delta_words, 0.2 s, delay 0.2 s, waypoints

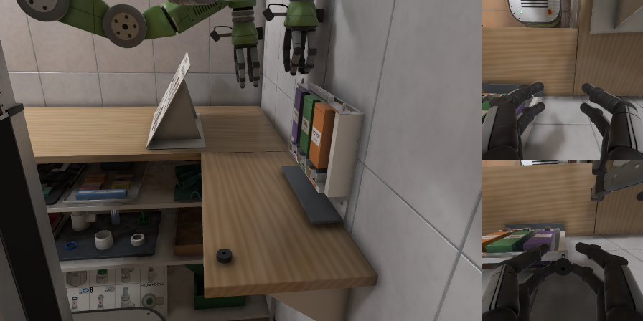R 145 116 852, 3 100 0, -11 0 99, 40, tips 18 -28 146, 18 28 147, -18 19 144, -18 -18 144. L 21 164 945, 10 100 1, -11 0 99, 58, tips 18 37 146, 18 -37 146, -18 -37 146, -18 38 147. Base. Camera 404, 1 40 92, 100 -2 0

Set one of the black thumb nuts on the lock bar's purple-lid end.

R left 2 down 1 close 1t500501500i500500499m500488495r500512495 L right 0 tipaway 0 close 1t500500500i500499500m500500500r500500500 B500501500
